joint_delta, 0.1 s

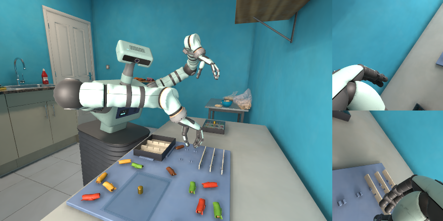R joints 113 71 -84 101 103 -59 43, 633 -138 64, -1 2 -100, 83 55 1, 13, tips 13 27 105, 18 52 106, 4 52 106. L joints 136 70 -67 98 131 -120 99, 561 159 302, 0 0 -100, -100 0 0, 81, tips 13 10 103, 18 -89 104, 3 -90 105. Torso joints 86. Camera 868 -657 329, -55 80 -24, 82 57 2

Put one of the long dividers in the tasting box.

R526456472468440466642501t500500500i500500500m500500500
